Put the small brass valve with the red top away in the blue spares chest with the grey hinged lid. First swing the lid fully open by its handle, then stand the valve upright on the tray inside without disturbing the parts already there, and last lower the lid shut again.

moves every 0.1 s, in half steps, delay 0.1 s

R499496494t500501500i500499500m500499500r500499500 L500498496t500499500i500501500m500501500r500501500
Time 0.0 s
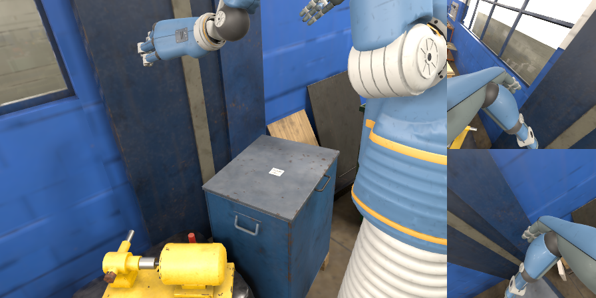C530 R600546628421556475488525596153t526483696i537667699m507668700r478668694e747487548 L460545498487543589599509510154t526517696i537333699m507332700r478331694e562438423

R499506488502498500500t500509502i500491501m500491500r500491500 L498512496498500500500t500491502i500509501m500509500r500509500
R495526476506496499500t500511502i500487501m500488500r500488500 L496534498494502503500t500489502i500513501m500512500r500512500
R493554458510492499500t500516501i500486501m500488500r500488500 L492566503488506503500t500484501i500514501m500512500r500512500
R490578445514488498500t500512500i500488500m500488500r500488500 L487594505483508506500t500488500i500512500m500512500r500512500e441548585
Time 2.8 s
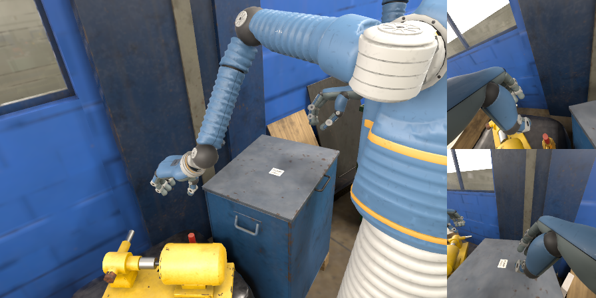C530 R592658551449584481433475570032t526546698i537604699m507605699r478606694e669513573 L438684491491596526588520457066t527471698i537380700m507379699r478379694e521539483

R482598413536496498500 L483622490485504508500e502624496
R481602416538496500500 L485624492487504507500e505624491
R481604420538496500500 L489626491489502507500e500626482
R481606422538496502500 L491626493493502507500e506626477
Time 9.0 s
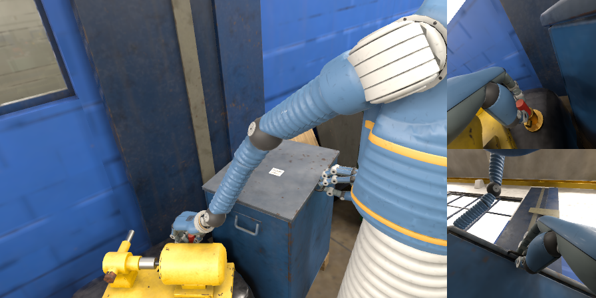C530 R592715520410517540486401510009t527558698i537589700m507598699r478595694e683640522 L436761503487598515585519451018t526449698i537400700m507410698r478409694e524610459

Rt502518494i500491496m500494498r500496498 Li499525492
Rt503530487i499484492m500491496r500494498 Lt505465487i499526491r500501500
Rt504533486i499482492m500491496 Lt506465488m501503499
Rt504534486i499482492m500490496
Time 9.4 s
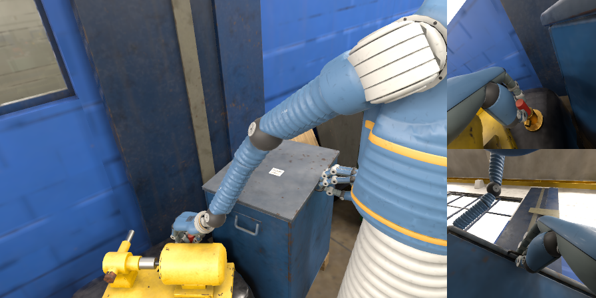C530 R592715520410516540486401509005t527561697i537586699m507596699r478594694e683641521 L435761502487598516585519451015t524447697i538400701m507413697r478410694e524610459

Ri499482493
hold
Rm501490496r501494498
R504494500 L502492502
R504478500494498497500e518480534 L502476502t508466488
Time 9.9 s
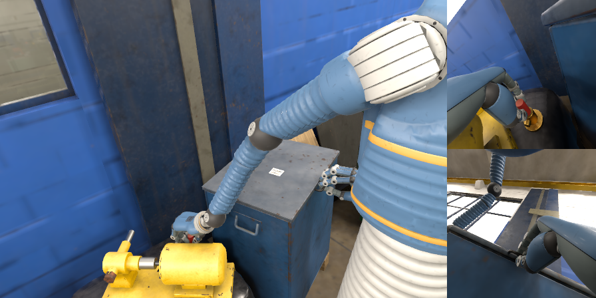C530 R592715520410516541486401508004t526561697i536586699m507596699r478594694e683641521 L435761502487598515585519451015t524447697i538400701m507413697r478411694e524610459

R502458500491498493500e537464560 L502456502
R500426502491498491500e566444589 L502428502
R498396504489496491500e578430602 L502404502
R495362509489496491500e573412615 L502378500500502500500
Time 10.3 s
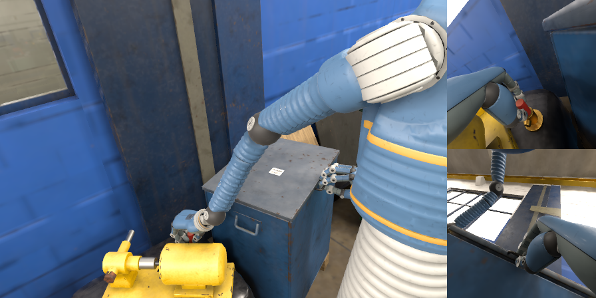C530 R592710521412523541481403512004t526558698i536583698m507593698r478591693e692634533 L435755503487598516585520451015t525447697i538400701m507413697r478411694e525602466

R489346511487496491500e559400614 L502362500
R484338516487496491500e546394610 L498352500500506498500e493376561
R478342519487496491500e539396596 L500352500498508496500
R472346523489498491500e531398585 L500354500498512496500
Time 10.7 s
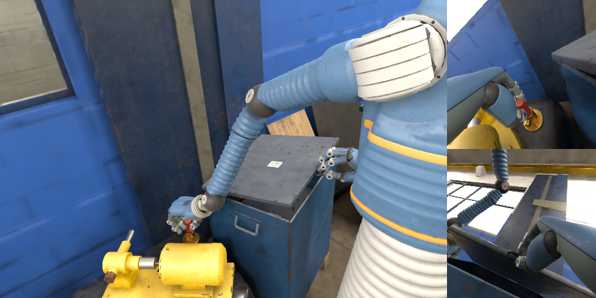C530 R589688523415535539471406519004t526558698i536583698m508592698r479590693e701617551 L435733502486598517584521450015t525447697i538400701m507413697r478411694e526581478

R467346526489498491500e526400574 L500354500498514496500t508466488
R461348530489500491500e521400566 L500360498500516498500
R455350533491500491500e517398561 L500368498500516498500
R450352538491500489500e512402551 L500382498500514498500
